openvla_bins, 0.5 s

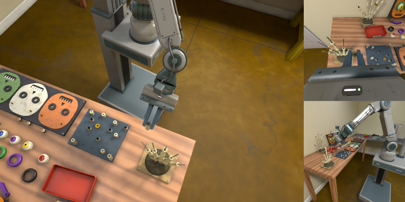R -9 75 690, -35 88 31, -92 -39 7, 15. Base. Camera 871, 3 -48 -88

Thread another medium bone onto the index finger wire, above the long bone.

200 141 87 135 115 136 0 128 128 128
